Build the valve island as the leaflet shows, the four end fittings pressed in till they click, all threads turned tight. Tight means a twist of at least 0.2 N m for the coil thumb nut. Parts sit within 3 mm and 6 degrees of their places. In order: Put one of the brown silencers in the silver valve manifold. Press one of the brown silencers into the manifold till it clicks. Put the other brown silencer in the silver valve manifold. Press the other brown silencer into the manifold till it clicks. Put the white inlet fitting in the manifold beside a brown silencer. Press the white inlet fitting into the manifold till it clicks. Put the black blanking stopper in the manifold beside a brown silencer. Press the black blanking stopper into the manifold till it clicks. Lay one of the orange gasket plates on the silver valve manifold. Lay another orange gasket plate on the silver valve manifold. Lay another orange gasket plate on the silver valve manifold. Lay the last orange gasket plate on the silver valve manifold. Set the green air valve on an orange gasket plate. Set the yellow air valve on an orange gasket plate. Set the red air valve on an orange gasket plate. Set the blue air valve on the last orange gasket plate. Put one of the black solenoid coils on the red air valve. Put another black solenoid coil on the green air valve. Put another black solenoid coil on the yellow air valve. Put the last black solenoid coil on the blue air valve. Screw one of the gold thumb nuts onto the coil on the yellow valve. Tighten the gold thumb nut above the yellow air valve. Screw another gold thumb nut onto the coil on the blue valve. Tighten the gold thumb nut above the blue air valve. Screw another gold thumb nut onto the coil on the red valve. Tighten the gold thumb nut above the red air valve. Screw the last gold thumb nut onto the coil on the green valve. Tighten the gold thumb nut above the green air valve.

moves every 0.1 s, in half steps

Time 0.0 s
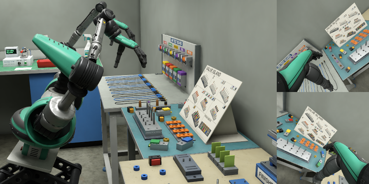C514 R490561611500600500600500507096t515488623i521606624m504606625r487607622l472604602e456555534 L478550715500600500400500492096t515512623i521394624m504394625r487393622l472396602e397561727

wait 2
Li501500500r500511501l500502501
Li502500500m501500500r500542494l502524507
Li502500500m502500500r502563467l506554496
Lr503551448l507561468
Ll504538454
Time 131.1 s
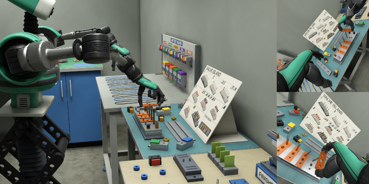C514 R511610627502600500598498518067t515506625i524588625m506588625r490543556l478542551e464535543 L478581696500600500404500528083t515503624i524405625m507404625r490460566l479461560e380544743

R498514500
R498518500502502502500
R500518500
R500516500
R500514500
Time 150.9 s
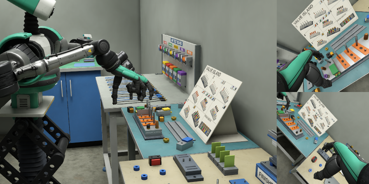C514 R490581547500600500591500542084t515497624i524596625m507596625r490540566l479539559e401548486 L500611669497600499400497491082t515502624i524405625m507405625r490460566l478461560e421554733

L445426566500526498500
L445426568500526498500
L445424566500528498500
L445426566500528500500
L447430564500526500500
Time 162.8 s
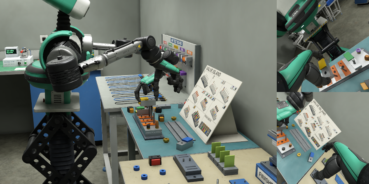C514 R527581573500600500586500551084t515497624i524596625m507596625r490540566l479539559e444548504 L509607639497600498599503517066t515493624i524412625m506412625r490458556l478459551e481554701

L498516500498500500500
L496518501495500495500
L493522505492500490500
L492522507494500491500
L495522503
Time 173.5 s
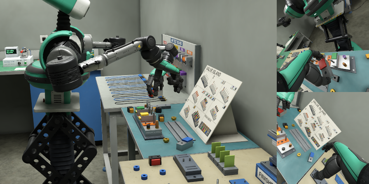C514 R527581573500600500586500551084t515497624i524596625m507596625r490540566l479539559e444548504 L519604666498600498573503568066t515493625i524412626m506412625r490457556l478458551e470554726

L441486430500576502500e534492448
L445486433500572502500e532492446
L449492440500566502500e527492449
L461504455500550500500
L475514474500530500500
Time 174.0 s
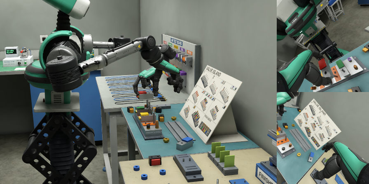C514 R526581573500600500586500551084t515497624i524596625m507596625r490540566l479539559e444548504 L506602652497600499598503520066t515493625i524412626m506412625r490457556l478458551e477552714

L488512489500514500500
L497506497500504502500
hold
hold
Lt501466494
hold
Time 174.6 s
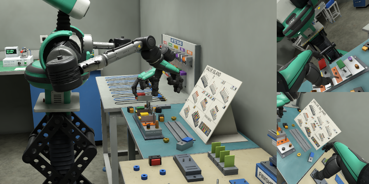C514 R527581573500600500586500551084t515497624i524596625m507596625r490540566l479539559e444548504 L506604651496600499599504516066t515493625i524412626m506412625r490457556l478458551e477553712

hold
L503504503498500498500
L507510504499498496500
L508514502499498496500
L504514501
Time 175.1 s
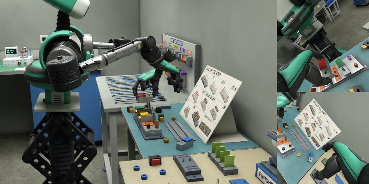C514 R527581573500600500586500551084t515497624i524596625m507596625r490540566l479539559e444548504 L507606651498600499598502517066t515493624i524412626m506412625r490457556l478458551e477554712

L500514500
L498514502
L495518503497500493500
L493522505494500489500
L493522505494500491500
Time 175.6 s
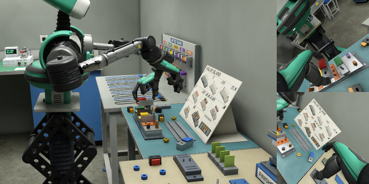C514 R527581573500600500586500551084t515497624i524596625m507596625r490540566l479539559e444548504 L506610652502600497598498517066t515493624i524412626m506412625r490457556l478458551e476556715

L498522502497500497500
L502522498503500507500
L505524495506500511500
L503530495506500509500
L502538498e505510485
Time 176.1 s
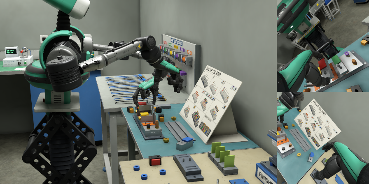C514 R527581573500600500586500551084t515497624i524596625m507596625r490540566l479539559e444548504 L507617652498600498598502517066t514493624i524413626m506412625r490457556l478458551e477559712

L500538500
L500532500
L498526500
L498522500
L500512500
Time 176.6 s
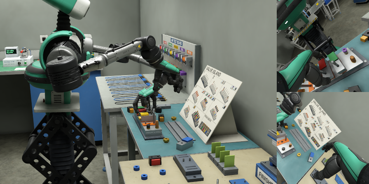C514 R527581573500600500586500551084t515497624i524596625m507596625r490540566l479539559e444548504 L507625651498600499598502517066t514493624i524413626m506412625r490457556l478458551e477562710

hold
L500502500
hold
Lt503466495m500516498
R504510501500498500500t500501500m500499500 Lt501483499i499509500m500508499
R511526504500496500500 Lt499500500i500501500m500501500
R521548509500492500500 Lt500501500i500499500m500499500
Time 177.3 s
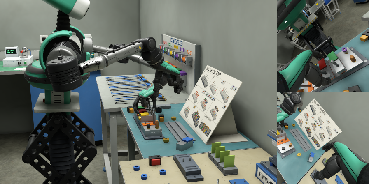C514 R527582573500600500586500551083t515498624i524596625m507596625r490540566l479539559e445548504 L507625651498600499598502517067t515494624i524412626m506412625r490457556l478458551e477562710

R530568511500488498500 Lt500501500i500498500m500498500
R538584512500486498500 L502500500t500501500i500498500m500498500
R542592513503486497500 Lt500502500i500497500m500497500
R542596515503484497500 L500488500t500508500i500492500m500491500r500502504l500500502
R542598515503484497500 L500466500t500506500i500493500m500491500l500501503
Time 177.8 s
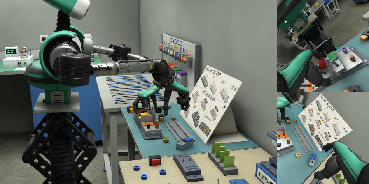C514 R536604576501600501579498562082t515498624i524596625m507595625r490540566l479539559e453545506 L507625651498600499598502517077t514499624i524407626m506407625r490457556l478458551e477562710

R540592515500486498500 L498446510500488500500i500497500m500495500r500502507l501502506
R534586513500488498500 L496436530500466500500t501500500i500501500m500501500r500500504e480470555
R525570509500490498500e539510521 L493438552500442500500t501499500m500503500r500500504l500500503
R513552507e526514514 L490448567500424500500r500500502l500500502
R503532503500498498500e513508507 L488458575500414500500r500500502l500500502
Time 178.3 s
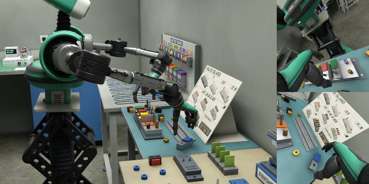C514 R544624579501600502572498569082t515498624i524596625m507595625r490540566l479539559e465545511 L506611660499600499587501550083t515502624i524405626m506404625r490459564l478460557e470556726

L488460577500410500500r500500502
L488460575500410500500
R500498500 L488462575500410500500r500501501l500501501
L488462575500410500500
L488462577500410500500e383472561
